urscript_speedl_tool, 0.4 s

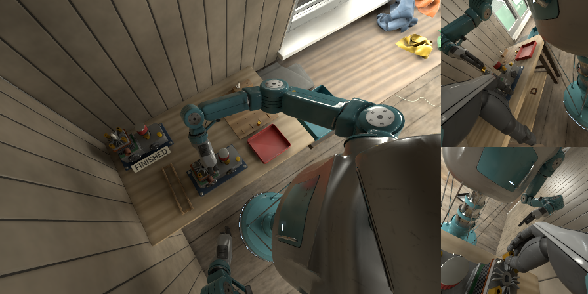R -57 764 209, 2 100 -9, 30 -9 -95, 6, tips 15 37 124, 24 60 125, 7 56 125. L -4 820 -69, 0 100 0, -5 0 -100, 64, tips 15 7 124, 15 -100 125, 7 -44 75. Base. Camera 993, -3 94 35, 100 3 0

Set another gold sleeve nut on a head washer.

speedl(in_tool([-0.001, -0.006, 0.020, -0.01, -0.02, 0.00]), a=5) # right
rq_move(255) # right
set_thumb([0.000, 0.000, 0.000]) # right
set_index([0.000, 0.000, 0.000]) # right
set_middle([0.000, -0.003, -0.002]) # right
speedl(in_tool([0.000, 0.000, 0.000, 0.00, 0.00, 0.00]), a=5) # left
rq_move(83) # left
set_thumb([0.000, 0.000, 0.000]) # left
set_index([0.000, 0.000, 0.000]) # left
set_middle([0.000, 0.000, 0.000]) # left
set_base([0.000, 0.000, 0.000])
